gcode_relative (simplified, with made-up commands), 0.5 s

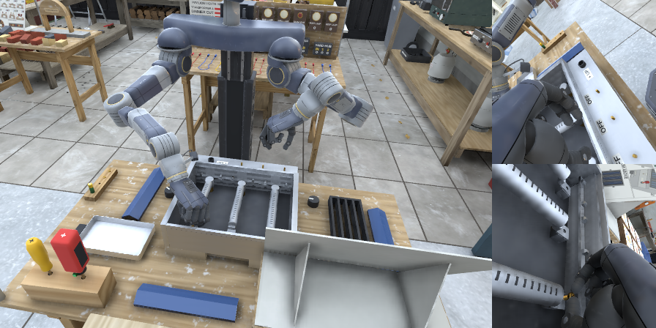R 656 13 86, 35 -7 -93, 37 93 7, 0, tips 17 35 106, 19 55 108, 7 43 71, -10 40 63, -22 40 57. L 400 223 223, 0 0 -100, 0 100 0, 35, tips 15 -22 124, 24 -72 125, 6 -72 125, -10 -40 66, -21 -39 59. Base. Camera 1217 229 761, -79 -10 -61, -15 99 4

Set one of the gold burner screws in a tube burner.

T1 G91 G1 X0.0 Y-0.6 Z-5.7 A-0.3 B0.8 C0.0 S0.0
T2 G91 G1 X0.0 Y0.0 Z0.0 A0.0 B0.0 C0.0 S34.7
